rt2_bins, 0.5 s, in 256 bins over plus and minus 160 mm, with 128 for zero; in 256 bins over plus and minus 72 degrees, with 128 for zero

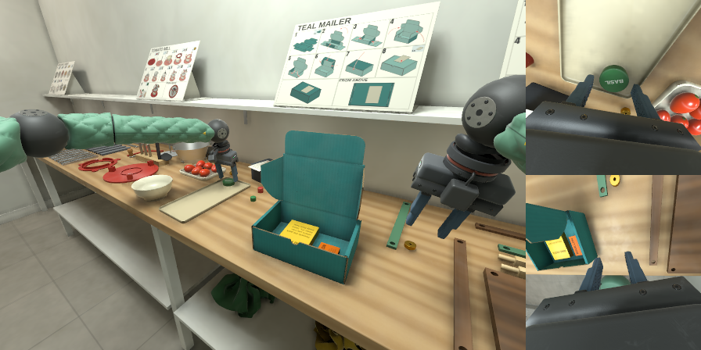R 803 -424 978, 18 20 -96, -3 -98 -21, 41. L 1086 242 838, 18 -1 -98, 2 100 0, 67. Base. Camera 354 -344 1229, 80 46 -39, 48 -87 -3

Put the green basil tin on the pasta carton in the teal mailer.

0 128 128 128 128 128 128 161 127 128 116 128 128 128 99 128 128 128
